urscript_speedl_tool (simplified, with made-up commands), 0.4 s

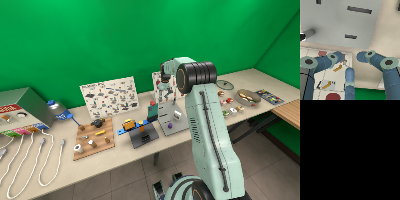R 105 576 608, -1 100 -1, -100 -1 5, 28, tips 0 -22 146, 19 11 146, -19 11 147. Base. Head -19 46. Camera 1520, 0 72 70, 100 0 0

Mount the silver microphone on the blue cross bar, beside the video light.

speedl(in_tool([-0.085, -0.228, 0.046, 0.03, 0.00, 1.27]), a=5)
rq_move(204)
set_thumb([0.000, 0.000, 0.000])
set_index([0.000, 0.000, 0.000])
set_middle([0.000, 0.000, 0.000])
set_base([0.000, 0.000, 0.000])
set_head([0.00, 0.00])
